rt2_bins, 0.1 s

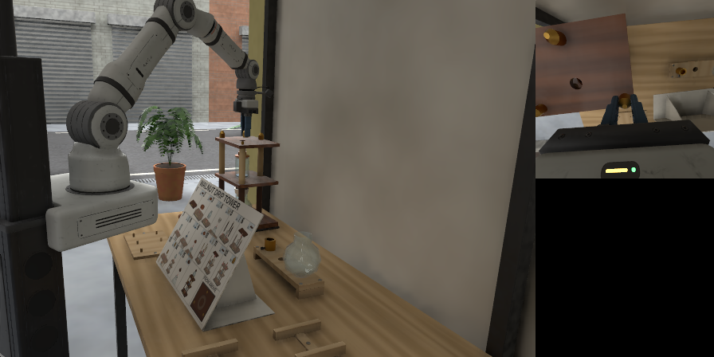R 670 17 1099, 0 0 -100, -47 -88 1, 21. Base. Camera -578 -984 1293, 79 57 -22, 59 -81 3

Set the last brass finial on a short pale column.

0 127 129 127 128 128 128 227 128 128 128
